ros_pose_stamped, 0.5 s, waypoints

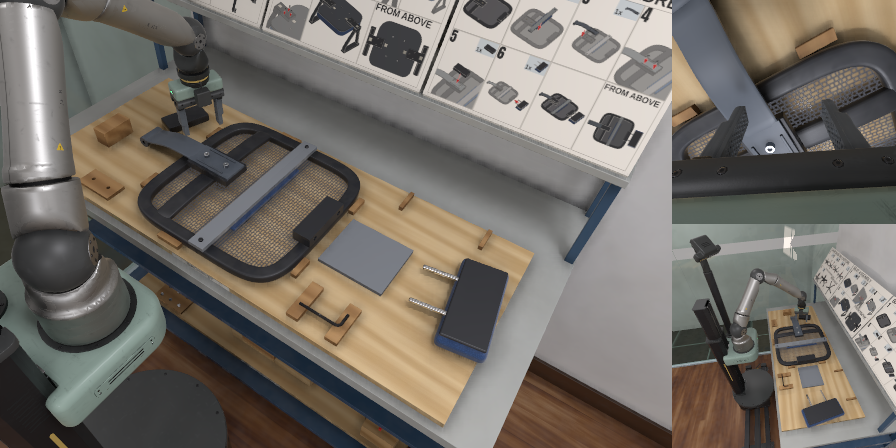R 529 184 849, 0 -1 -100, 92 -39 0, 75. Base. Camera -154 -607 1628, 58 34 -74, 55 -83 5
pose: {position: {x: 0.5287, y: 0.1837, z: 0.8488}, orientation: {x: 0.834, y: 0.552, z: -0.002, w: 0.002}}
gripper: {position: 0.0745}
base: {forward: 0.0000, left: 0.0000, turn_left: 0.000}

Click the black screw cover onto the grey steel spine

pose: {position: {x: 0.5662, y: 0.2683, z: 0.8500}, orientation: {x: 0.443, y: 0.897, z: 0.001, w: -0.001}}
base: {forward: 0.0000, left: 0.0001, turn_left: 0.000}
